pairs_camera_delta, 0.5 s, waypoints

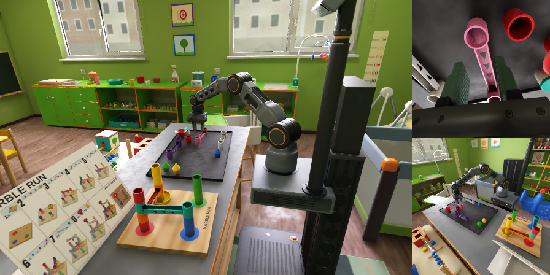R -47 -53 1455, 3 92 39, -94 -11 32, 39. Base. Camera 624, -4 -92 -40

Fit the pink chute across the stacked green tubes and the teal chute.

position x=+12 y=-7 z=+46 rotation rx=+0.4 ry=-3.3 rz=-1.3 | base forward=+0 left=+0 turn_left=+0.0
